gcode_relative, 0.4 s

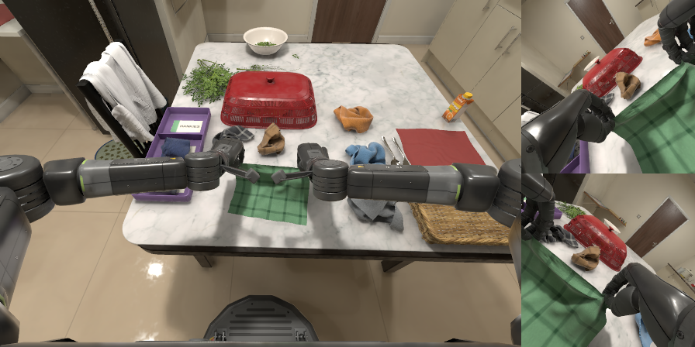R 500 -120 104, 29 1 -96, 96 4 29, 0, tips 11 47 121, 18 55 125, 4 57 125, -13 50 122, -28 52 109. L 516 70 103, 27 -6 -96, -93 23 -28, 0, tips 17 -45 122, 22 -58 125, 5 -57 124, -13 -53 121, -28 -55 109. Base. Head 0 52. Camera 79 0 641, 60 0 -80, 0 -100 0

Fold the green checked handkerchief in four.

T1 G91 G1 X10.0 Y-1.5 Z-11.8 A0.2 B1.9 C-0.4 S0.0
T2 G91 G1 X7.4 Y-1.5 Z-12.6 A0.5 B1.9 C-0.1 S0.0
